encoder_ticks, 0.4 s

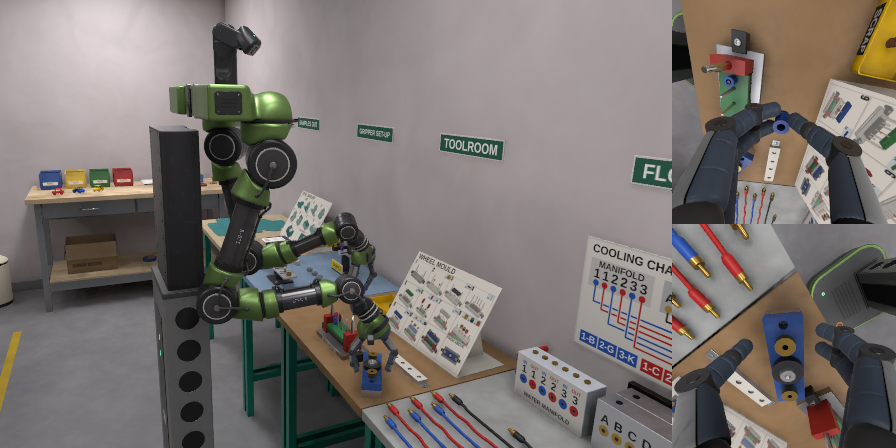R joints 13 -27 125 -12 -59 -161, 344 -304 939, 1 0 -100, -86 50 0, 69, tips 0 -44 145, 12 42 147, -12 43 147. L joints -27 4 112 -20 -81 -151, 501 51 1024, 1 0 -100, 100 9 1, 9, tips 0 12 145, 12 -12 145, -12 -15 146. Torso joints 762. Base. Camera -322 -1433 1660, 42 87 -24, 90 -43 2
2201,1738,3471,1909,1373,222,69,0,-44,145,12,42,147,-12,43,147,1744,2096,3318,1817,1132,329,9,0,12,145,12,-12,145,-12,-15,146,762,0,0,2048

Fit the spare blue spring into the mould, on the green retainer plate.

2201,1738,3471,1908,1373,222,70,0,-45,145,12,43,147,-12,43,147,1576,2061,3374,1745,1062,427,0,0,9,143,12,-12,145,-12,-9,145,762,0,0,2048
